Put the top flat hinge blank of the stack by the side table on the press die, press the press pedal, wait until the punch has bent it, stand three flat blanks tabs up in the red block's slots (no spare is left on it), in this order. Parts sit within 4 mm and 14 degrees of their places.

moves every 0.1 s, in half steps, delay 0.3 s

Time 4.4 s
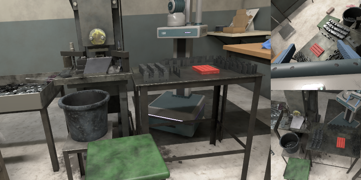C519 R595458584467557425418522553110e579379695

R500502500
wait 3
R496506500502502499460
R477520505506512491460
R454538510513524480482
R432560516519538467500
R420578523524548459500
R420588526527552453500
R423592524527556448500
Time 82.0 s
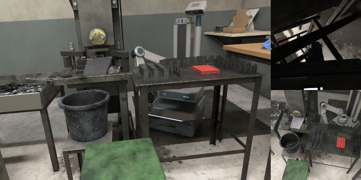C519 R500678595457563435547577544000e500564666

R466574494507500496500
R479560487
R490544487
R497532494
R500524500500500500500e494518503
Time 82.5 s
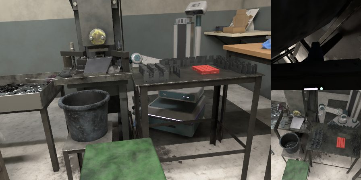C519 R486700598462574445553567552000e495578665

R499522501e494516506
R499522501e496514504
R499524501
hold
hold
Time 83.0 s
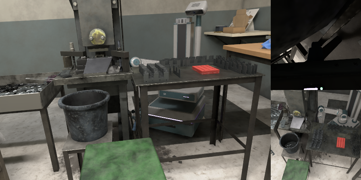C519 R485707597461573444552567552000e493585663

hold
hold
hold
hold
hold
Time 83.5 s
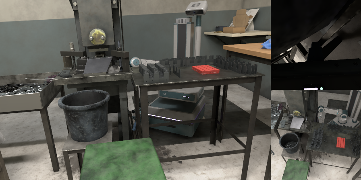C519 R485707597461573444552568552000e493585663

R499562501
R499594501
R499592501
R500500500501500499510 B500500500
R500512500503500497505
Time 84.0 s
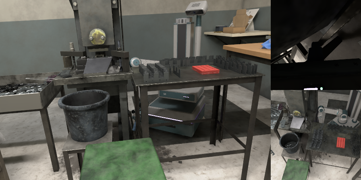C519 R485707597460573444552568552000e492587663

R503526503
hold
hold
R500526500
R500524500
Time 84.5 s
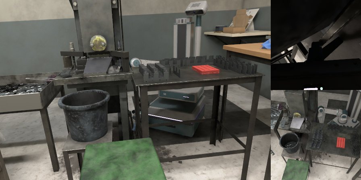C519 R485707597458571443549570551000e493586662

hold
hold
R504500507504500490500e503480511
R508476514507500487500e511448511
R518452521514494492500e527412496
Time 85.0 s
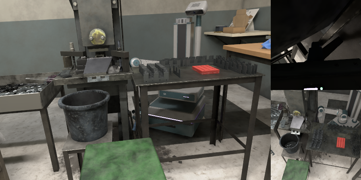C519 R485707597459571443550570551000e493586662

R527442524523486497500e544392476
R532446527530480502500e555392462
R534452528531478503500
R534456528533478504500
R534456528531478506500
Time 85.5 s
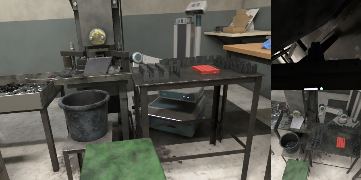C519 R489698601465579449551562560000e498571661

R532456527531478506500
R532456530531478503500
R531458528530478504500
R530460527528480506500
R524470521524484504500
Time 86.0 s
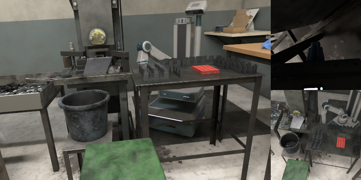C519 R498685609470589466534543584000e516548649

R515480513517490503500
R507492507508496500500
R503498503503498500500
hold
hold
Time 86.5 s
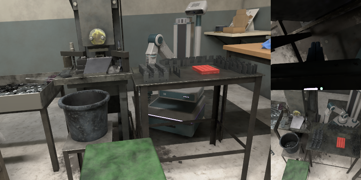C519 R504676615471594482518524595000e537536639

hold
hold
hold
hold
hold
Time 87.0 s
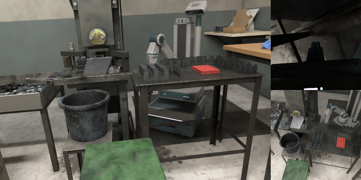C519 R505675615471594483517522596000e538535639

hold
hold
hold
R500498500
R500490500e503484506
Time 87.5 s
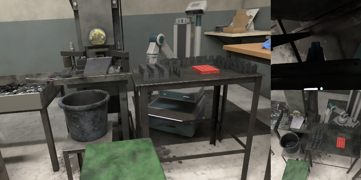C519 R504675615471594483517522596000e538535639

R500480500e500472503
R500470500e501462501
R500462500e506456503
R500454500e511448506
R500452500e513446507
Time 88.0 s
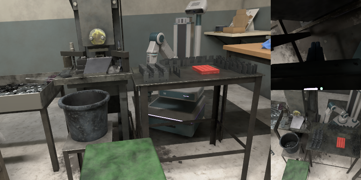C519 R504672615471594483517522596000e538532639

R500456500e510452504
R500462500e506454503
R500464500e501458501
R500464500e501456501
R500460500e504454501
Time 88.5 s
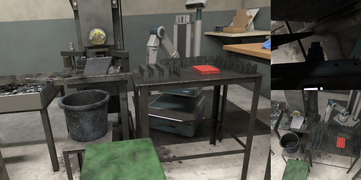C519 R504660615471594483517522596000e539521640

R500462500e504454501
R500460500e506454503
R500462500e504456501
R499460501e504454501
R499464501e501456501
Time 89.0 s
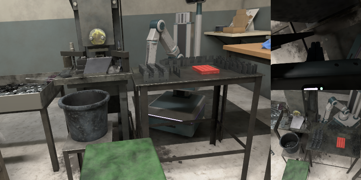C519 R504649615471594483517522596000e539510640

R500462500e503454503
R500460500e506454503
R500462500e504454501
R500462500e504454501
R500462500e503454503
